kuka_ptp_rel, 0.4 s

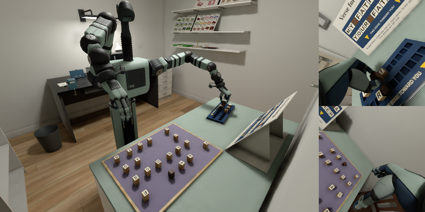R joints 165 -13 -38 115 -39 -18 -2, 482 -291 303, 0 0 -100, 100 0 0, 81, tips 13 -10 103, 18 89 104, 3 90 105, -11 90 102. L joints 148 76 18 91 40 1 -69, 494 514 89, -1 0 -100, -99 -15 1, 7, tips 13 -26 104, 13 -53 105, 5 -37 53, -8 -36 47. Torso joints 692. Base. Camera 924 -498 561, -67 59 -45, 66 75 -1

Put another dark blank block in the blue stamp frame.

R: PTP_REL {A1 0.08, A2 -0.01, A3 -0.04, A4 0.08, A5 -0.02, A6 0.00, A7 -0.05}
L: PTP_REL {A1 -12.27, A2 -4.90, A3 0.93, A4 -16.62, A5 -9.65, A6 -11.21, A7 -0.52}
L: GRIP(0.0)
